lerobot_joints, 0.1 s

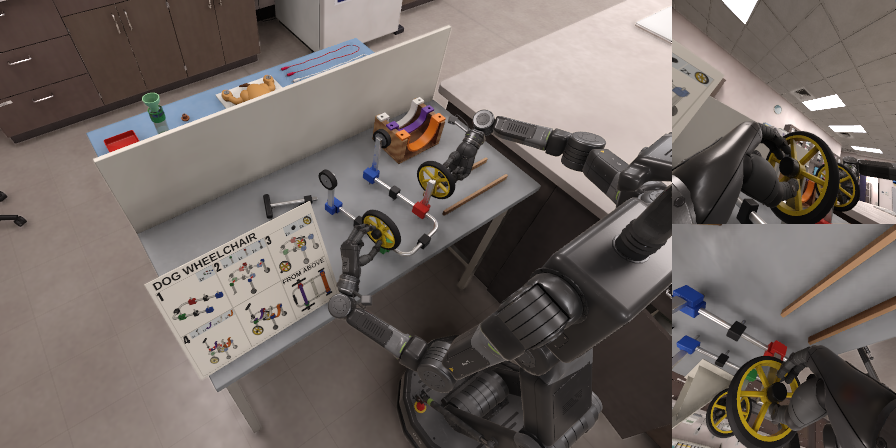R joints 69 33 -78 55 129 -81 93, 526 -105 159, -20 98 0, -13 -3 -99, 36, tips 15 21 125, 24 72 126, 6 72 125, -10 41 65, -21 39 58. L joints 8 13 17 77 127 -73 -49, 456 228 161, 20 -98 -1, -69 -13 -71, 36, tips 14 -21 124, 24 -72 125, 7 -72 126, -10 -40 65, -22 -40 58. Torso joints 390. Base. Camera -42 749 1179, 47 -36 -81, -57 -82 3
{"right_j1.pos": 68.9, "right_j2.pos": 33.0, "right_j3.pos": -77.7, "right_j4.pos": 54.8, "right_j5.pos": 129.3, "right_j6.pos": -81.0, "right_j7.pos": 93.5, "right_grip.pos": 38, "right_thumb_x.pos": 14.8, "right_thumb_y.pos": 21.1, "right_thumb_z.pos": 124.6, "right_index_x.pos": 24.1, "right_index_y.pos": 72.3, "right_index_z.pos": 125.6, "right_middle_x.pos": 5.9, "right_middle_y.pos": 72.2, "right_middle_z.pos": 125.2, "right_ring_x.pos": -10.2, "right_ring_y.pos": 40.6, "right_ring_z.pos": 64.8, "right_little_x.pos": -21.4, "right_little_y.pos": 38.5, "right_little_z.pos": 58.1, "left_j1.pos": 7.7, "left_j2.pos": 13.2, "left_j3.pos": 17.3, "left_j4.pos": 76.6, "left_j5.pos": 127.0, "left_j6.pos": -73.1, "left_j7.pos": -49.5, "left_grip.pos": 37, "left_thumb_x.pos": 14.5, "left_thumb_y.pos": -21.0, "left_thumb_z.pos": 124.3, "left_index_x.pos": 24.0, "left_index_y.pos": -71.9, "left_index_z.pos": 125.1, "left_middle_x.pos": 6.5, "left_middle_y.pos": -72.2, "left_middle_z.pos": 125.6, "left_ring_x.pos": -9.6, "left_ring_y.pos": -40.0, "left_ring_z.pos": 65.3, "left_little_x.pos": -21.6, "left_little_y.pos": -39.8, "left_little_z.pos": 58.3, "t1.pos": 390.2, "forward.pos": 0.0, "left.pos": 0.0, "turn_left.pos": 0.0}

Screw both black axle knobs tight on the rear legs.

{"right_j1.pos": 64.6, "right_j2.pos": 39.3, "right_j3.pos": -74.4, "right_j4.pos": 66.7, "right_j5.pos": 126.5, "right_j6.pos": -66.2, "right_j7.pos": 81.8, "right_grip.pos": 38, "right_thumb_x.pos": 14.9, "right_thumb_y.pos": 20.5, "right_thumb_z.pos": 124.7, "right_index_x.pos": 24.1, "right_index_y.pos": 72.4, "right_index_z.pos": 125.5, "right_middle_x.pos": 5.9, "right_middle_y.pos": 72.3, "right_middle_z.pos": 125.2, "right_ring_x.pos": -10.2, "right_ring_y.pos": 40.7, "right_ring_z.pos": 66.1, "right_little_x.pos": -20.7, "right_little_y.pos": 38.9, "right_little_z.pos": 59.5, "left_j1.pos": -0.3, "left_j2.pos": 19.4, "left_j3.pos": 12.1, "left_j4.pos": 90.4, "left_j5.pos": 119.7, "left_j6.pos": -54.2, "left_j7.pos": -18.6, "left_grip.pos": 38, "left_thumb_x.pos": 14.5, "left_thumb_y.pos": -21.2, "left_thumb_z.pos": 124.3, "left_index_x.pos": 24.0, "left_index_y.pos": -71.9, "left_index_z.pos": 125.1, "left_middle_x.pos": 6.6, "left_middle_y.pos": -72.1, "left_middle_z.pos": 125.6, "left_ring_x.pos": -9.6, "left_ring_y.pos": -39.9, "left_ring_z.pos": 65.4, "left_little_x.pos": -21.0, "left_little_y.pos": -39.3, "left_little_z.pos": 60.0, "t1.pos": 389.8, "forward.pos": 0.0, "left.pos": 0.2, "turn_left.pos": 0.0}
